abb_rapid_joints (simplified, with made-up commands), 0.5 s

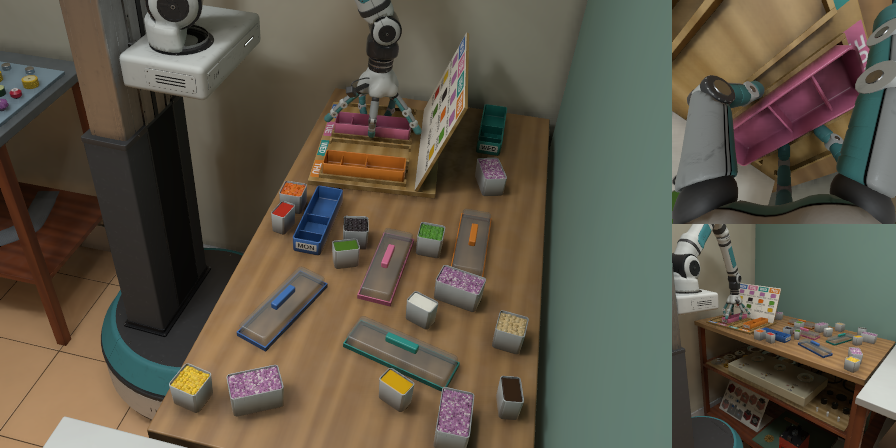R joints -22 36 116 0 30 -77, 480 171 46, -4 -2 -100, -15 99 -1, 83, tips 0 -49 147, 112 -36 130, 29 40 146, -29 40 146, -111 -36 130. Torso joints 770. Base. Camera 823 -1297 954, -22 74 -64, 95 30 2
MoveAbsJ [-22.1,36.3,115.9,-0.1,30.4,-76.6], v10, fine, tool0;
g_MoveTo 82.9;
Set_thumb [0.0,-49.5,146.6];
Set_index [112.0,-36.2,129.8];
Set_middle [29.2,40.5,146.5];
Set_ring [-28.6,39.7,146.1];
Set_little [-111.4,-36.2,130.1];
Set_torso [769.6];
Set_base [0.0,0.0,0.0];

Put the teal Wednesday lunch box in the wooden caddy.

MoveAbsJ [-22.0,31.4,116.4,-0.3,34.8,-78.7], v80, fine, tool0;
g_MoveTo 83.2;
Set_thumb [0.0,-49.6,146.7];
Set_index [112.6,-36.4,129.3];
Set_middle [29.1,40.1,147.0];
Set_ring [-28.8,39.9,146.1];
Set_little [-111.9,-36.5,129.6];
Set_base [0.0,-0.1,0.0];
